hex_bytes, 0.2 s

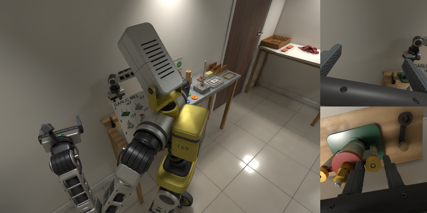R -330 767 981, 0 100 0, -79 0 -62, 34. L -404 460 477, -47 7 88, 88 8 46, 110. Base. Camera 898, -2 63 78, 100 3 0

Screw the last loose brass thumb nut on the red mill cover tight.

8047FE8038038032DCB0A800800800800800800000800800800
